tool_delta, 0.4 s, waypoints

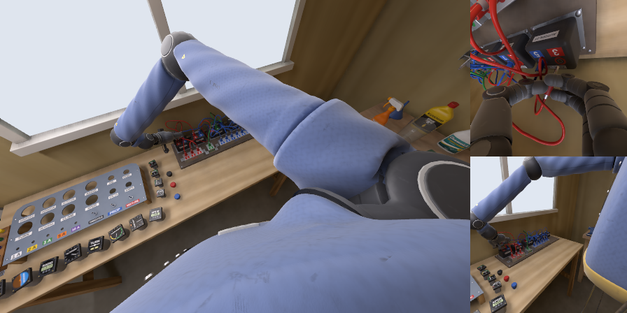R -364 751 651, 22 66 72, -96 27 4, 0, tips 0 -12 160, 15 2 157, -15 13 162. Base. Head -24 57. Camera 870, 0 84 55, 100 0 0

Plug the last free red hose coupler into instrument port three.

R506502502500500500500t500509494i500499499m500488495 B500500500 E501500
